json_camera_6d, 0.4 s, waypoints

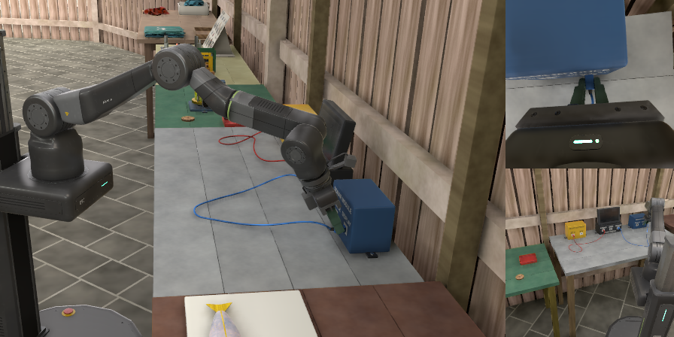R 200 135 1394, 41 82 40, 15 37 -92, 16. Base. Camera 679, 3 -93 -36
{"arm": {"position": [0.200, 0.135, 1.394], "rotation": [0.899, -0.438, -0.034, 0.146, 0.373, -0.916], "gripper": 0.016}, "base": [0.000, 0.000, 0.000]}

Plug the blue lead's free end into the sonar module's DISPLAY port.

{"arm": {"position": [0.212, 0.134, 1.396], "rotation": [0.886, -0.461, -0.043, 0.147, 0.368, -0.918], "gripper": 0.008}, "base": [0.000, 0.000, 0.000]}
